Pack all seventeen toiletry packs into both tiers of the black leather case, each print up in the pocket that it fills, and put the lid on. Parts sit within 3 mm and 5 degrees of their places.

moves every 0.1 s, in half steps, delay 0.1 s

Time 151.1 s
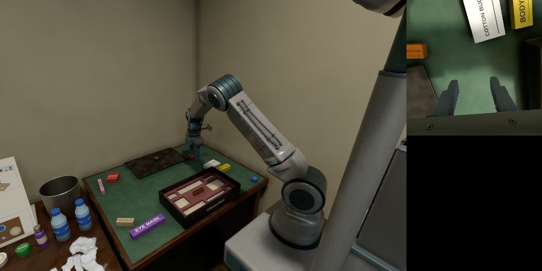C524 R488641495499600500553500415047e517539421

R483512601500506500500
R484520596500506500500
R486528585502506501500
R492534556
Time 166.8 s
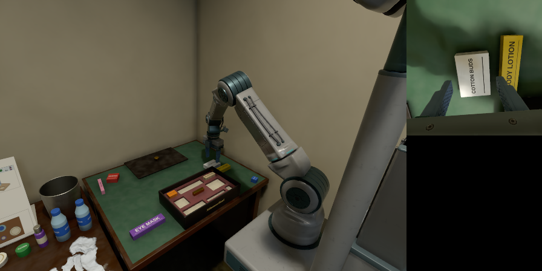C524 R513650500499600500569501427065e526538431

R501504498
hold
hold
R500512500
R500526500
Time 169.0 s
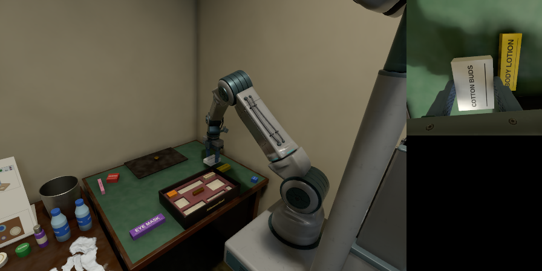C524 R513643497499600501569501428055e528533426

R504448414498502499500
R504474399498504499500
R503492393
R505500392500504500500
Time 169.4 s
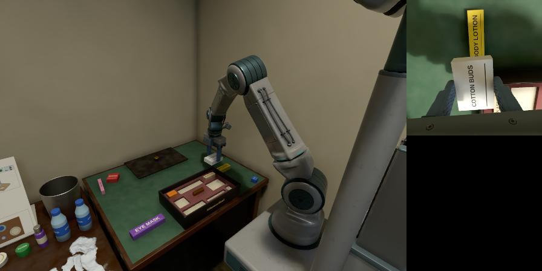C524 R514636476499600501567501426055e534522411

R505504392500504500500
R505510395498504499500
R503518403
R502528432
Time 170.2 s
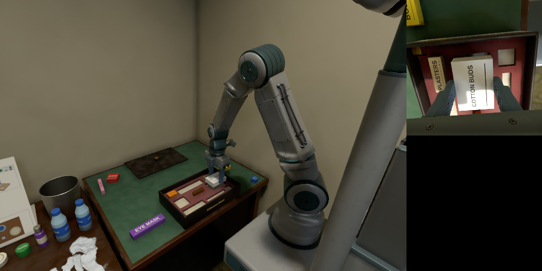C524 R515643449499600501565501424055e538516398

hold
hold
hold
R500512500
R500524500
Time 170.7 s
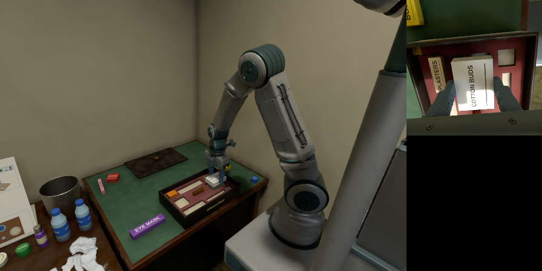C524 R515644449499600501565501424055e537516399

R500524500
R500516500499498502500
R500514500
R500514500500500500500
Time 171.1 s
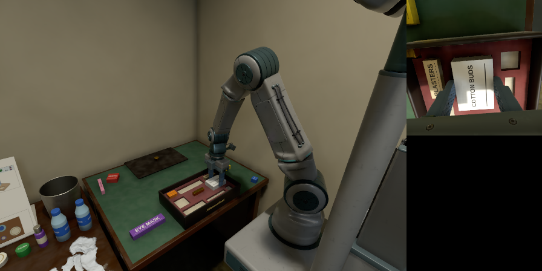C524 R515648449499600500565501424055e535518401

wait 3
R500502500500500500510
R500502500500500500507
hold
hold
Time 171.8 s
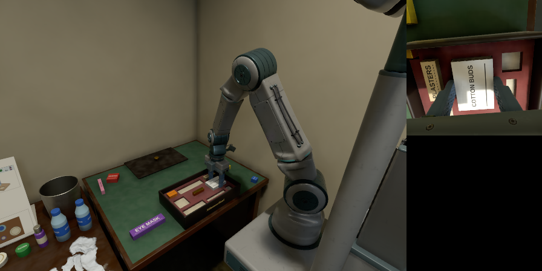C524 R515649449499600500565501424055e534518402

hold
hold
R502496501
R504482501
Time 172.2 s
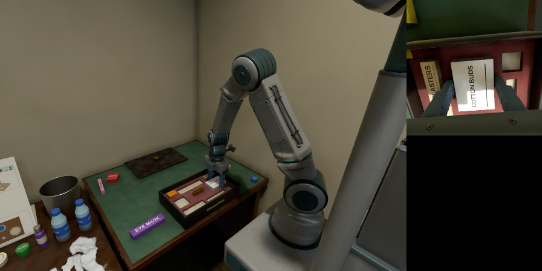C524 R515649449499600500565501424062e534518402

R510466503
R534462513500496500500
R559468523500492500487
R581482531500490500500
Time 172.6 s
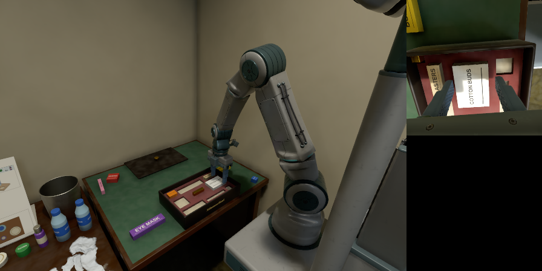C524 R522642452499600501567501426051e542514400

R591494535500488500485
R595498536500488500500
R595500536498488499500
R595504536500488497500
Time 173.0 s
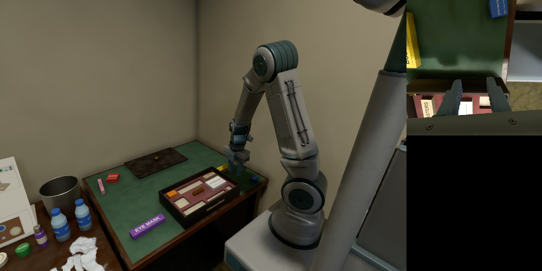C524 R542641460499600500573501432036e550513406

R594510537501490498500
R588518535500490500500
R581528531500490500500
R553536521
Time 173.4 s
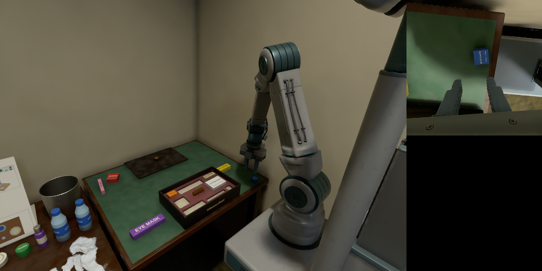C524 R560644466499600500578501438036e554514413

R525536508501496498500
R507522504501498498500
hold
R500500500
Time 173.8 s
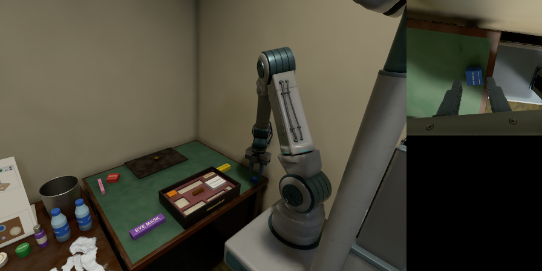C524 R565650469500600501580501439036e555518421

hold
hold
hold
R500514500
R500528500
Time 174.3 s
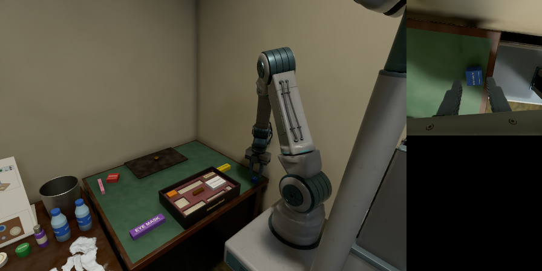C524 R565650469500600501580501439036e555518422

R500530500
R501524498
R498516499
R500510500
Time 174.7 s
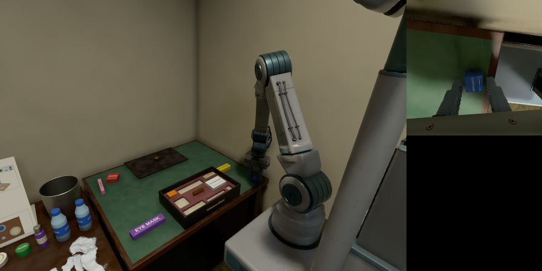C524 R565656468500600501580501439036e555520426

hold
hold
hold
R500500500500500500482
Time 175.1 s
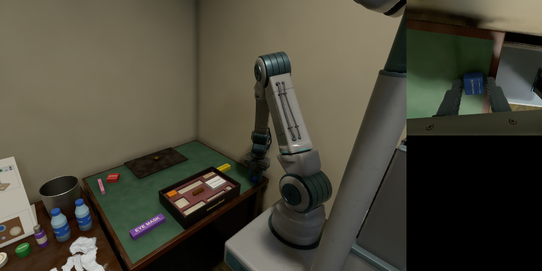C524 R565657468500600501580501439036e555521427

hold
hold
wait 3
R498478499
R494452498
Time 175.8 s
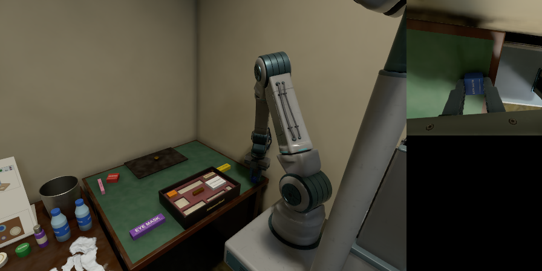C524 R565657468500600501580501439026e555521427

R479430485500504500500
R459422471500508500500
R436436455500510500500
R421460442498514499500
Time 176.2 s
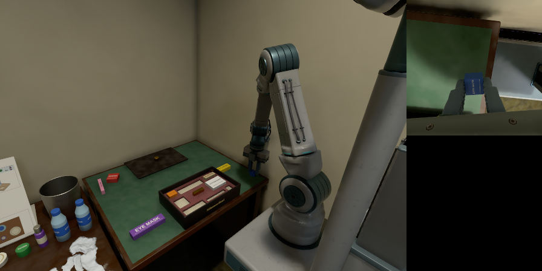C524 R558642464499600501577501436026e556512408

R412482437498516499500
R411494435499516502500
R412502437499516502500
R420508443500514500500
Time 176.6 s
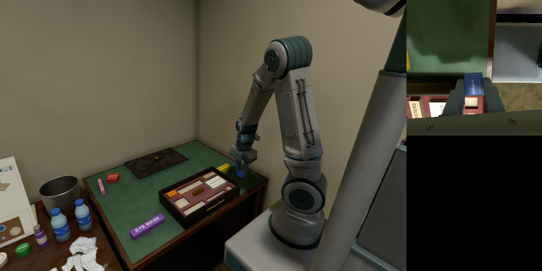C524 R542638452500600501570501429026e555510399

R447520461500510500500e468508486
R474530481
R491522495
hold
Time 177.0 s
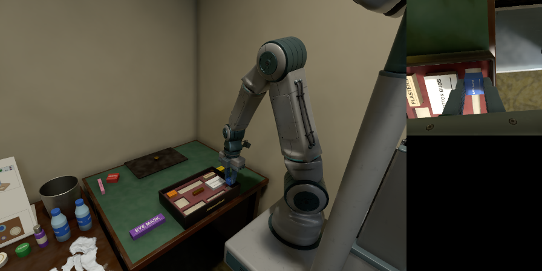C524 R529643443500600501565500424026e547512396

hold
hold
R502512501
R502524501
